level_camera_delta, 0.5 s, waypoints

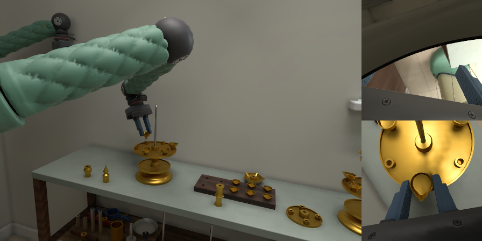R -137 323 1044, 37 87 -33, -66 0 -75, 33. L -598 69 1303, 0 100 0, 66 0 -75, 110. Base. Camera 500, 1 24 97, 100 -6 0

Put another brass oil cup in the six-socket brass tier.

R500505500500500500467 L500500500500500500500 B500500500
